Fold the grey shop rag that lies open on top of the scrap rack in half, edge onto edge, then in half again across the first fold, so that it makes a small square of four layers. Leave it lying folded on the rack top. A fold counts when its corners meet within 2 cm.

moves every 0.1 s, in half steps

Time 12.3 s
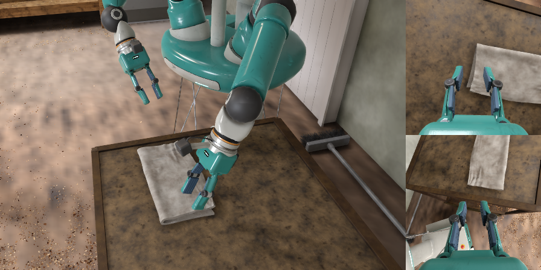C537 R468645482545573449416516449029e445558569 L498658400458588479454500589042e544583477

L487544499500504500500
L491542499
L496534500
L498524501498500501496
L498512505
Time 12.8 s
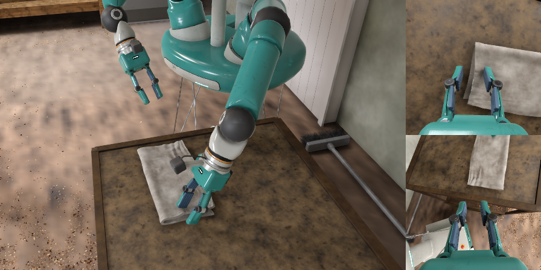C537 R468645482545573449416516449029e445558569 L495668399458588479456500590042e542590475

L498506512500502500484
L497506512
L497506512500500500479
L494508516
L496506515501500497490
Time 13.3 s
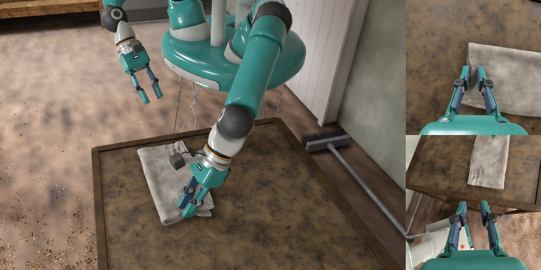C537 R468645482545573449416516449029e445558569 L494668402457588479456500590013e543587475

L498506510501500497494
L497506508502500499494
hold
hold
hold
L500488504499502498500
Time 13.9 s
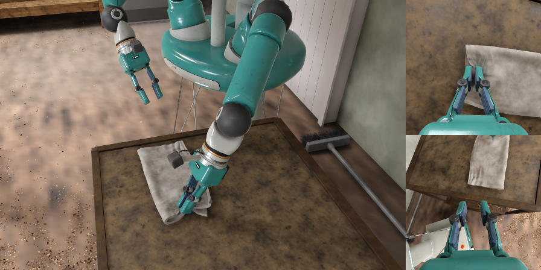C537 R468645482545573449416516449029e445558569 L494668403458588479456500590006e542586476

L499466507499504498490
L496446511499508494500
L497434512497516488500
L495432513496522485500
L495440513497524482500
